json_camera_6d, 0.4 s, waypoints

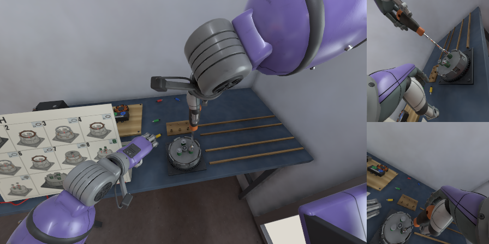R 32 -26 392, 1 67 74, 2 -74 67, 43, tips 15 18 124, 24 75 125, 6 76 125, -10 41 63. L -135 116 496, -8 31 95, -58 76 -30, 70, tips 15 -4 125, 21 -89 125, 4 -89 125, -12 -90 122. Base. Camera 539, 0 -68 -74
{"right": {"position": [0.032, -0.026, 0.392], "rotation": [-1.000, -0.009, 0.020, 0.020, -0.740, 0.672], "gripper": 0.043, "thumb": [0.015, 0.018, 0.124], "index": [0.024, 0.075, 0.125], "middle": [0.006, 0.076, 0.125], "ring": [-0.010, 0.041, 0.063]}, "left": {"position": [-0.135, 0.116, 0.496], "rotation": [0.810, 0.573, -0.125, -0.581, 0.757, -0.298], "gripper": 0.070, "thumb": [0.015, -0.004, 0.125], "index": [0.021, -0.089, 0.125], "middle": [0.004, -0.089, 0.125], "ring": [-0.012, -0.090, 0.122]}, "base": [0.000, 0.000, 0.000]}

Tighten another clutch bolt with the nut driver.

{"right": {"position": [0.032, -0.026, 0.391], "rotation": [-0.699, 0.533, -0.477, -0.716, -0.512, 0.475], "gripper": 0.043, "thumb": [0.015, 0.018, 0.124], "index": [0.024, 0.076, 0.126], "middle": [0.006, 0.075, 0.125], "ring": [-0.010, 0.040, 0.066]}, "left": {"position": [-0.135, 0.116, 0.496], "rotation": [0.810, 0.573, -0.124, -0.581, 0.757, -0.299], "gripper": 0.070, "thumb": [0.015, -0.005, 0.125], "index": [0.021, -0.090, 0.125], "middle": [0.004, -0.090, 0.125], "ring": [-0.012, -0.090, 0.122]}, "base": [0.001, 0.000, 0.000]}
